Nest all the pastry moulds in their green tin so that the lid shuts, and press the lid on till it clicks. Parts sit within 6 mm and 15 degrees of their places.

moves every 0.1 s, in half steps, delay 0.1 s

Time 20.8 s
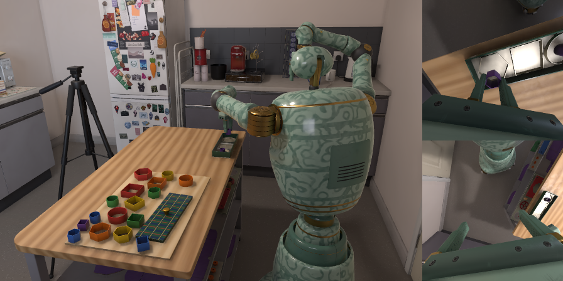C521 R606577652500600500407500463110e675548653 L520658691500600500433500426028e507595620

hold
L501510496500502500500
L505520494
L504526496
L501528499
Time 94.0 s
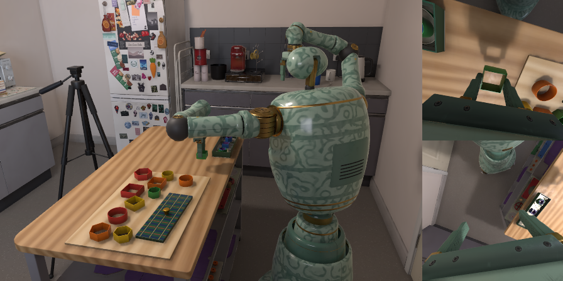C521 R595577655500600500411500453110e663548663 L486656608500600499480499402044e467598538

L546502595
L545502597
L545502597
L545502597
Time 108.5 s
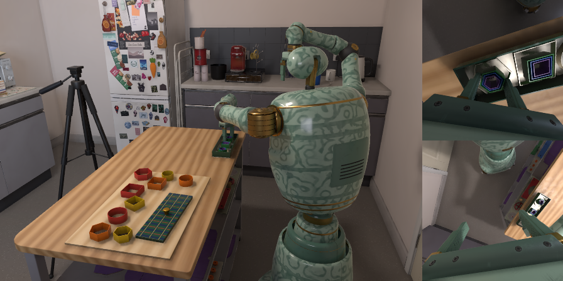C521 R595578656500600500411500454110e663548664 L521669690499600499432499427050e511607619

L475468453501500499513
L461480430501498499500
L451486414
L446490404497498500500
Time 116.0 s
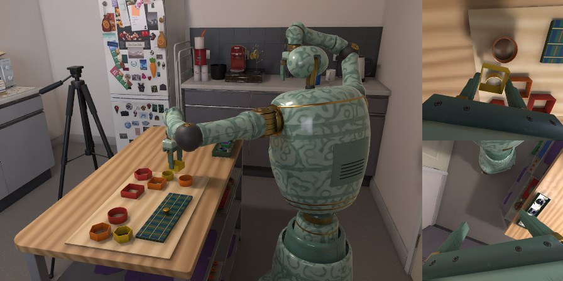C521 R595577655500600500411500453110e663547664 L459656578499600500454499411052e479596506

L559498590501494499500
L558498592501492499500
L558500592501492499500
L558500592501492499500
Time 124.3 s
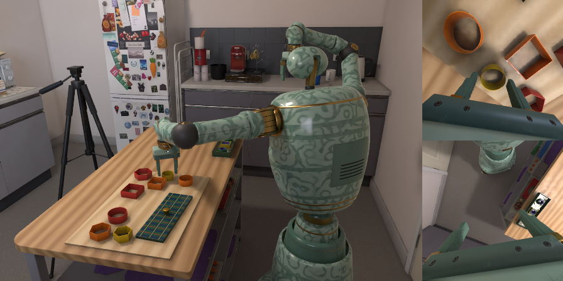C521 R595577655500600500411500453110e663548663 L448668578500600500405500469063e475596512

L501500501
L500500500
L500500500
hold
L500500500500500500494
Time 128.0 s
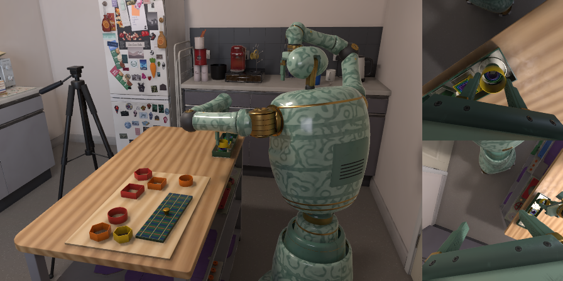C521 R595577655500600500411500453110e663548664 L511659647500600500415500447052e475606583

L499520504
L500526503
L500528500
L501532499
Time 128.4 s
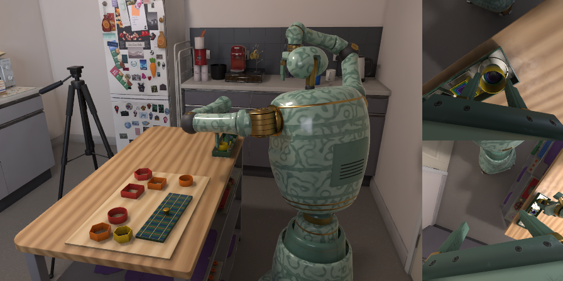C521 R595577656500600500411500453110e663548664 L511663648500600500415500447052e475609584

L501536499
L500526500
L500514500
hold
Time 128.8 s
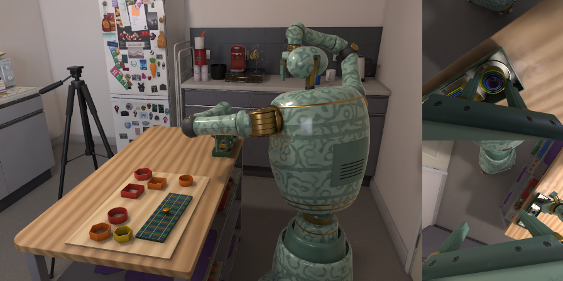C521 R595577655500600500411500453110e663548664 L511670648500600500415500447052e476613583

L501504499
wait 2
L501504499500498500510
L501504499500498500506
L501502499500500500500
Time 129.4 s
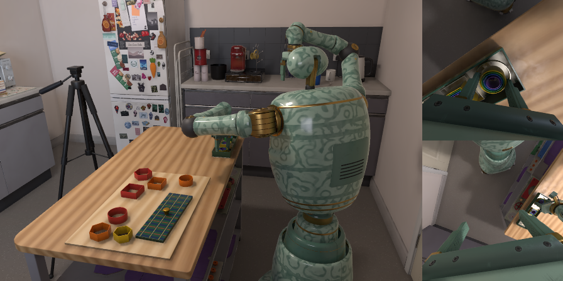C521 R595577655500600500411500453110e663548664 L511670648500600500416500446062e476613583

hold
L501486499
L501460499
L494450486
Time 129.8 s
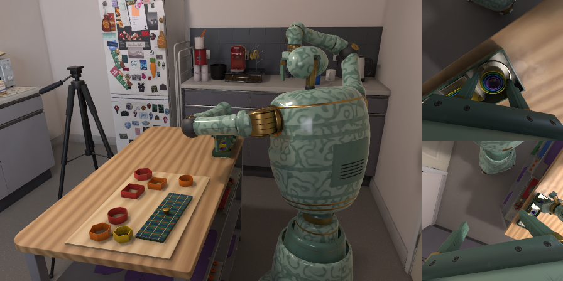C521 R595577655500600500411500453110e663548664 L511669648500600500416500446058e476613583

L482464463500498500500
L470482438500496500505
L460490419500494500500
L455492406
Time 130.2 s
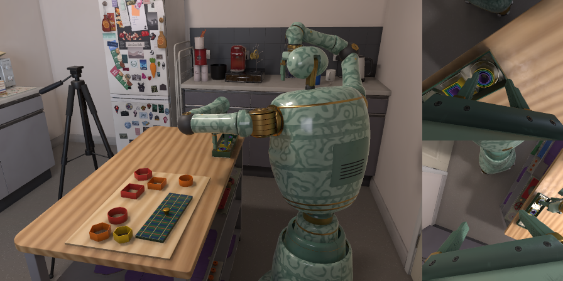C521 R595577655500600499411500453110e663548664 L507661640500600501416500445060e472607576

L453492402497496500500
L453494402497496500500
L453496402499496499500
L453496402499496499500
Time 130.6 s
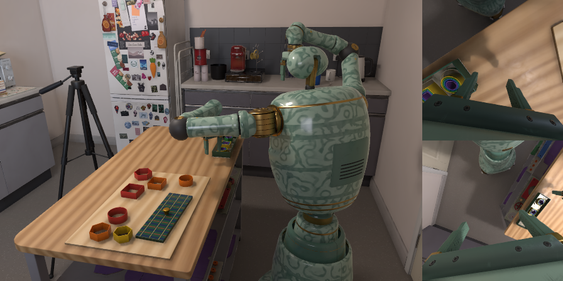C521 R595577655500600499411500453110e663548664 L497660620500600500418500442063e466605553

L453496402499496501500
L452498404499494501500
L452498404
L453498402499496499500
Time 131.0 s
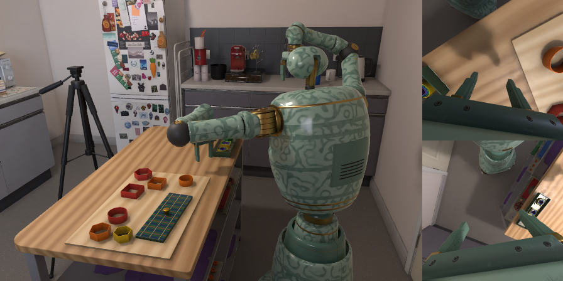C521 R595577655500600499411500453110e663548664 L486659599500600501421500439063e469601527

L453498402499496499500
L454498405499494501500
L454498405499494501500
L454498405
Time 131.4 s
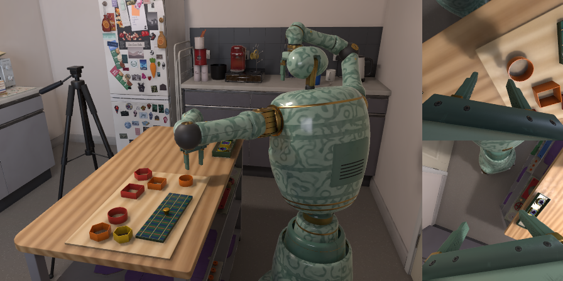C521 R595577655500600499411500453110e663548664 L476659578500600500423500437063e480594505

L454498405499496499500e561486431
L452498404500494500500e560494441
L452500404e557494451
L454500405499496501500e550496462
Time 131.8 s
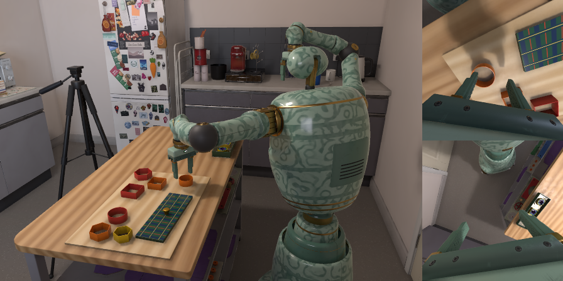C521 R595577655500600499411500454110e663548664 L465659557500600501425501434063e493591490

L454502405497494500500e545502468
L454502405e537504474
L454500405499496501500e533506478
L453500402499494501500e525508484
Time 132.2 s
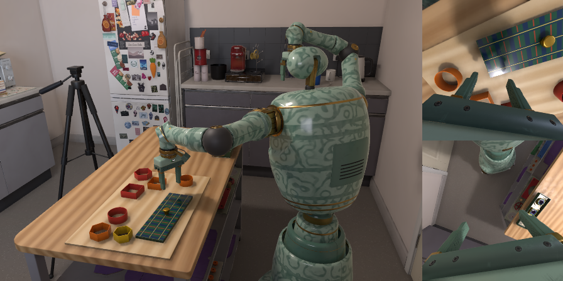C521 R595577655500600500411500453110e664548663 L453659533500600500427500432063e505591481

L452502404e518512489
L452502406500496500500e511512494
L454502405499494501500e501514499
L452502404e497518500
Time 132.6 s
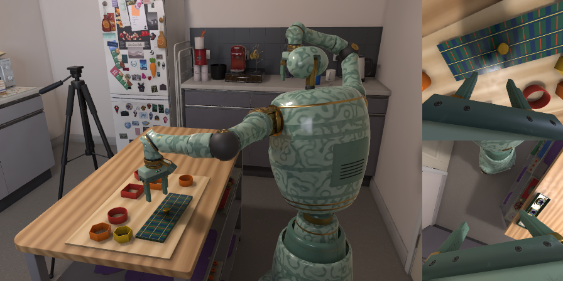C521 R595577655500600500411500453110e663548664 L444659514501600501429501430063e508593480

L451504405499496501500
L451504405499496501500
L451504405499496501500
L454504411499496501500
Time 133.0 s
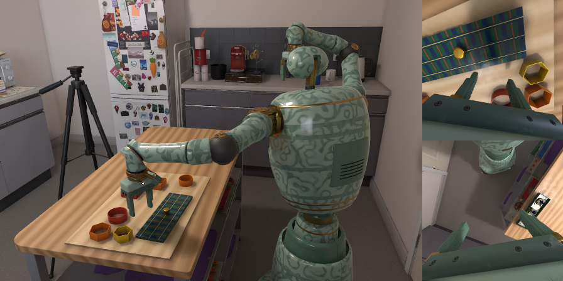C521 R595577655500600500411500453110e664548664 L434660493501600501431501427063e505596481

L459504420497494500500
L465504440
L477504463497498503500
L488502481497498503500
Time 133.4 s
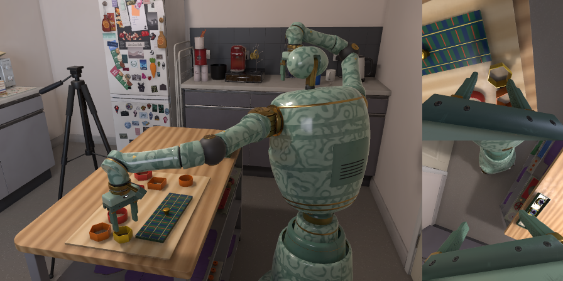C521 R595577655500600500411500453110e664548664 L425661476501600501434501425063e497599487

L494500492
hold
hold
hold
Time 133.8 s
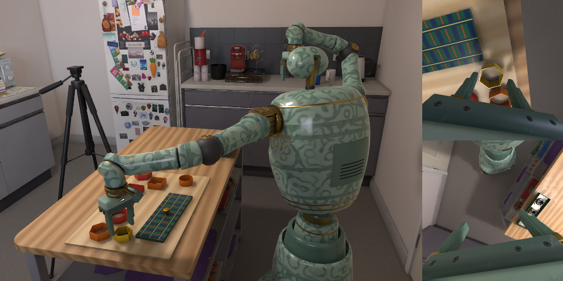C521 R595577655500600500411500453110e663548664 L424662473500600500434500424063e495600488

L499506504
L499516507500498500500
L499526507
L500530503
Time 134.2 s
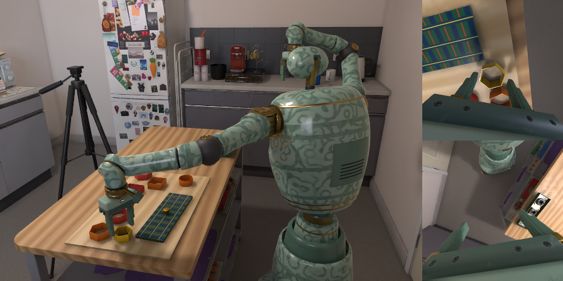C521 R595577655500600500411500453110e663548664 L423664474500600500435500424063e495601488

L500520500
L500506500500500500485
L500502500
hold
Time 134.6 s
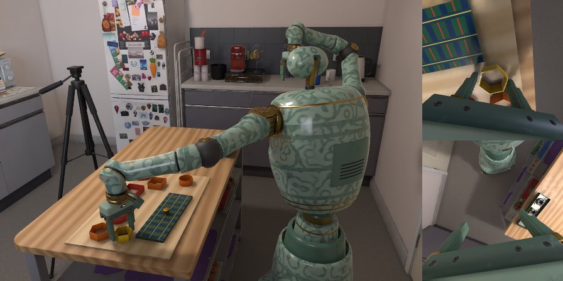C521 R595577655500600500411500453110e663548664 L423668474500600500435500424052e494602489

hold
hold
L503502500500500500495
hold
hold
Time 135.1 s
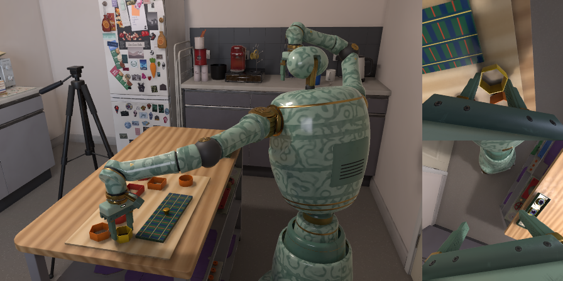C521 R595577655500600500411500453110e663548664 L423668474500600500435500424051e494602489

L501468499e503494497
L503438503e511482491
L513446525
L523472550
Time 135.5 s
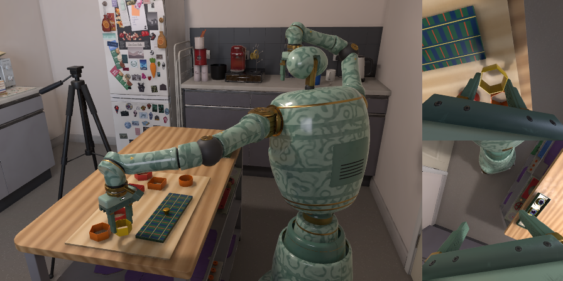C521 R595577655500600500411500453110e663548663 L424660475500600500435499424051e495601488

L534486576501502499500
L542488594
L547490601
L548494602e521484489
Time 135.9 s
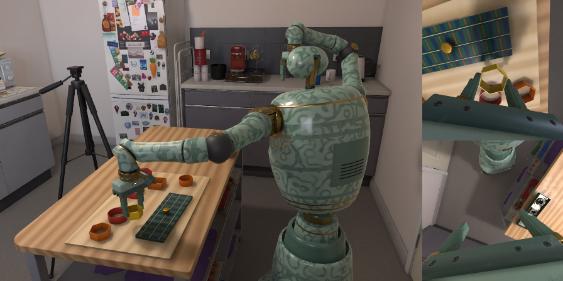C521 R595577655500600500411500453110e663548664 L431657493500600499435499424051e503596482

L547496604e512488495
L545496602e503486500
L545494602e497482503
L547494604e488484508
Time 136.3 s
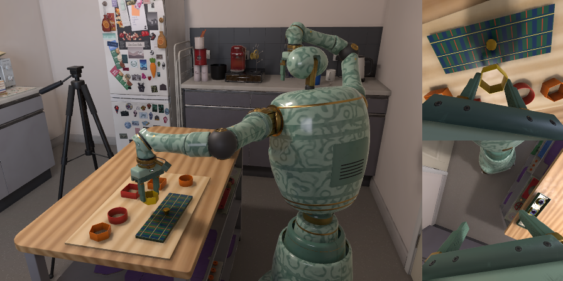C521 R595577655500600500411500454110e663548663 L441656515500600499435499424051e506592481

L547496604e480488514
L544496604e473490519
L545498602501502499500e466494523
L547498601e461496529
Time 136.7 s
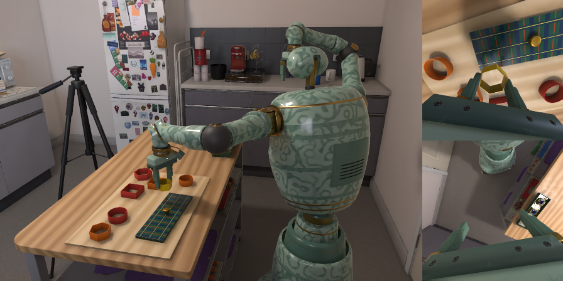C521 R595577655500600500411500453110e663548664 L451656537500600499435500424051e502589484

L547498601e454498537
L545498602e449504543
L545496602e445510550
L545498602e441518560
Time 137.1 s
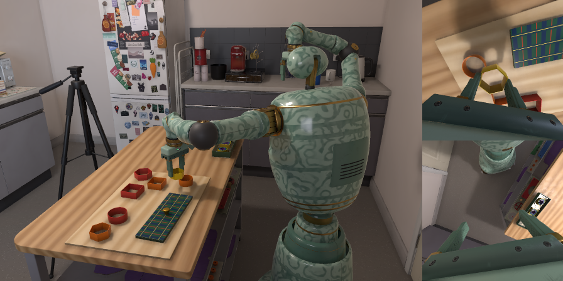C521 R595577655500600500411500453110e663548663 L461656559500600499434500425051e492589491

L545498602501502501500
L545498599
L545498599
L545500599
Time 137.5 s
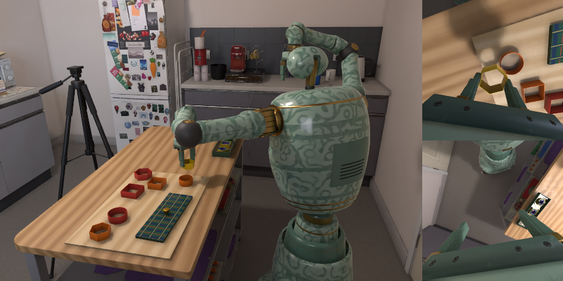C521 R595577655500600500411500453110e663548663 L471655581500600500433500425051e479593506

L544500601
L544500601
L545500599
L545500599e484524614
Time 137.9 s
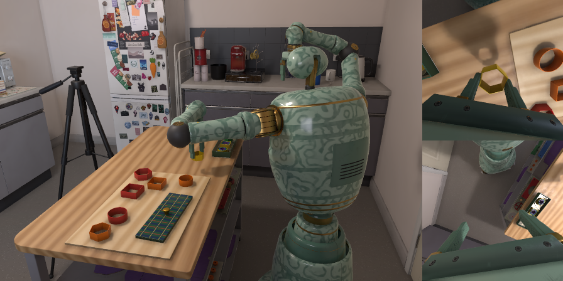C521 R595577655500600500411500453110e663548663 L481656604500600500434500425051e469602529

L545500599
L544498601
L544500601
L542500600
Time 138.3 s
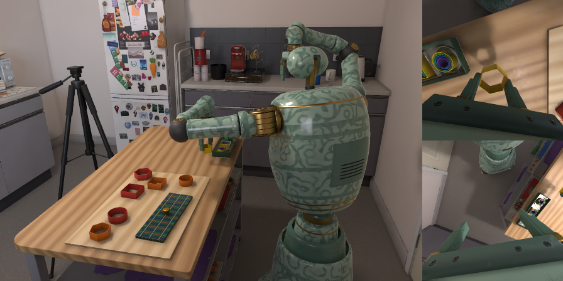C521 R595577655500600500411500453110e663548663 L491656626500600499433500425051e467607554

L545500599
L545500599
L542502600503502500500
L542502600
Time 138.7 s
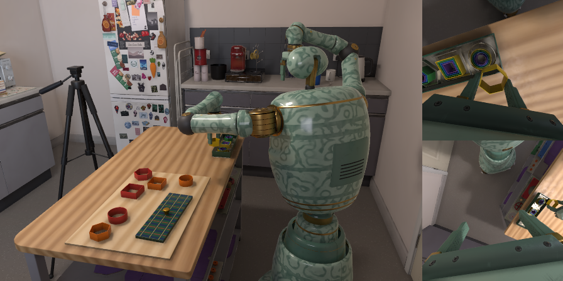C521 R595577655500600500411500453110e663548663 L501656648500600499433499425051e473608578

L544502601
L543502602
L541502601
L541504598
